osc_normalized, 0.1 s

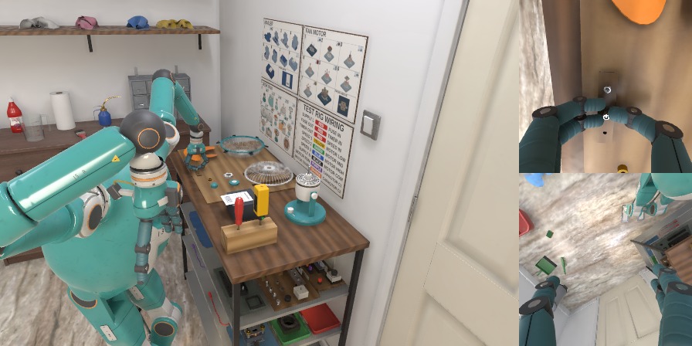R 298 -380 380, 2 0 -100, 0 100 0, 126, tips 0 -75 146, 12 74 147, -12 74 147. L 17 678 16, -4 -2 -100, 85 53 -4, 3, tips 0 12 129, 12 -8 130, -12 -9 131. Base. Camera 557 -901 821, -12 89 -44, 99 15 3

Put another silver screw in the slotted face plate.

[0.000, 0.000, 0.000, 0.000, 0.000, 0.000, -1.00, 0.000, 0.000, 0.000, 0.000, 0.000, 0.000, 0.000, 0.000, 0.000, 0.000, 0.000, 0.000, 0.000, 0.000, 0.000, 0.96, 0.000, 0.000, 0.000, 0.000, 0.000, 0.000, 0.000, 0.000, 0.000, 0.000, 0.000, 0.000]
